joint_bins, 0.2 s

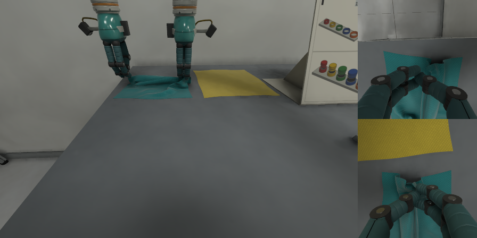R joints 97 23 -70 55 80 -87 -127, 593 -15 51, 2 -1 -100, -100 3 -2, 0, tips 0 -4 146, 12 6 149, -12 0 145. L joints 88 46 -64 72 -99 88 42, 590 175 56, 1 0 -100, 100 -4 1, 0, tips 0 4 144, 12 -3 146, -12 -3 146. Torso joints 445. Base. Head 0 40. Camera 190 0 195, 77 0 -64, 0 -100 0

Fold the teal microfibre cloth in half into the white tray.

129 131 123 135 132 130 132 1 128 128 128 128 128 128 128 128 128 127 130 128 133 128 128 131 1 128 128 128 128 128 128 128 128 128 128 128 128 128 128 128
